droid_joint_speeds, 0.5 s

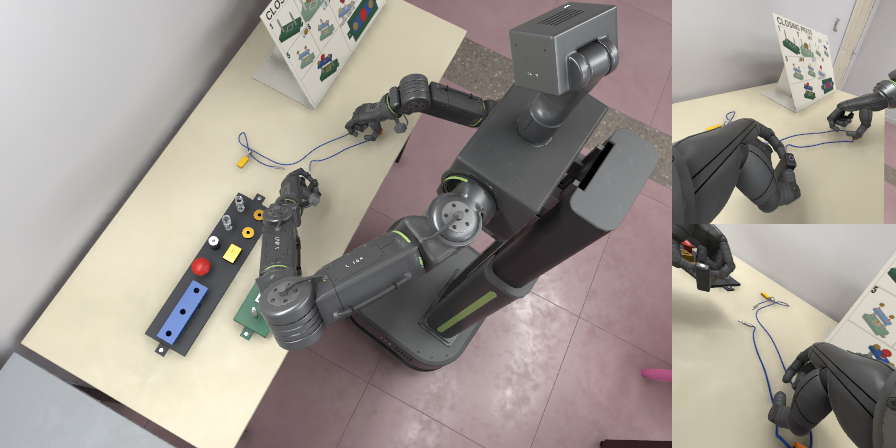R joints 1 16 -33 126 14 -79 26, 378 -18 24, -11 24 -96, 94 34 -2, 6, tips 15 26 90, 15 53 92, 6 36 62, -8 34 54, -18 33 48. L joints 95 72 -137 117 -12 14 135, 379 177 67, -32 -67 -67, -92 38 6, 7, tips 15 -25 91, 17 -50 93, 5 -38 52, -9 -36 47, -18 -35 43. Torso joints 724. Base. Camera 80 643 1292, 15 -32 -94, -79 -60 8

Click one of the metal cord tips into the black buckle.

[0.71, -0.10, -0.54, -0.57, 0.16, 0.15, 0.03, 0.92, 0.000, 0.000, 0.000, 0.000, 0.000, 0.000, 0.000, 0.000, 0.000, 0.000, 0.000, 0.000, 0.000, 0.000, 0.002, 0.13, 0.23, -0.13, 0.16, -0.39, -0.11, 0.34, 1.00, 0.001, -0.008, -0.004, 0.000, 0.007, -0.003, 0.000, 0.000, 0.000, 0.000, 0.000, 0.000, 0.000, 0.000, 0.000, 0.000, 0.000, 0.000, 0.000]
